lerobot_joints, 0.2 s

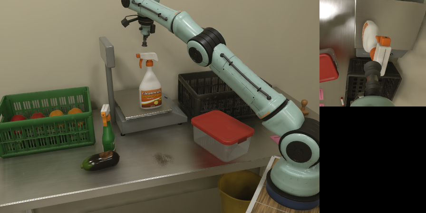R joints 4 51 -27 29 21 94 93, 951 -261 414, 14 -4 -99, 93 -34 15, 40. Camera 220 828 777, 46 -77 -45, -86 -51 -2
{"j1.pos": 3.8, "j2.pos": 50.8, "j3.pos": -26.6, "j4.pos": 28.7, "j5.pos": 20.8, "j6.pos": 94.1, "j7.pos": 93.4, "grip.pos": 100}

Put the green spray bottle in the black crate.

{"j1.pos": -5.5, "j2.pos": 41.7, "j3.pos": -31.5, "j4.pos": 48.1, "j5.pos": 21.6, "j6.pos": 75.8, "j7.pos": 89.8, "grip.pos": 100}
